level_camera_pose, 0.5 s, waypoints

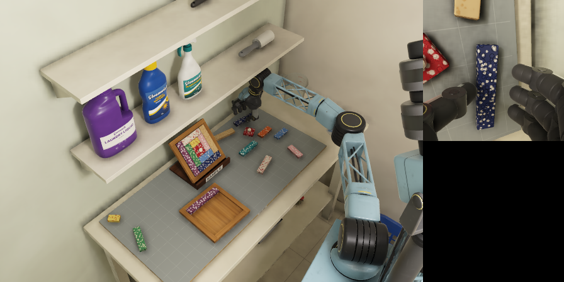R 130 1435 1611, -22 96 20, -57 -29 77, 42, tips 0 -34 176, 30 31 178, 0 31 178, -30 32 178. Base. Camera 1494, -2 71 70, 100 3 0
R533859653478596520443471577042t500500500i500500500m500500500r500500500 B500500500

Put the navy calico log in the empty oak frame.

R532864652500600500440500580041t500501500i500499500m500499500r500499500
